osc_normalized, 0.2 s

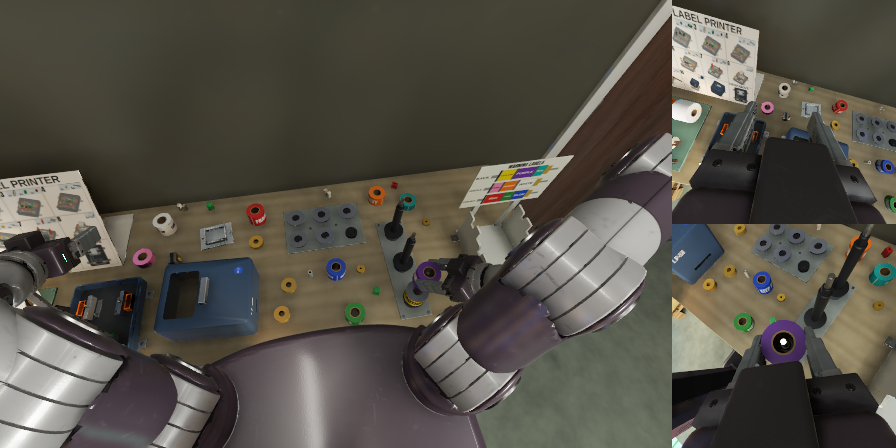R 279 -279 190, 49 49 -72, 70 -71 0, 54. L 385 432 377, 79 8 -61, 9 -100 0, 72. Base. Camera 9 -11 905, 53 -9 -85, -16 -99 0

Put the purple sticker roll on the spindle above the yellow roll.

[-0.003, 0.001, -0.014, 0.000, 0.000, 0.000, -0.04, -0.002, -0.003, 0.001, 0.000, 0.000, 0.000, -0.53, 0.000, 0.000, 0.000]
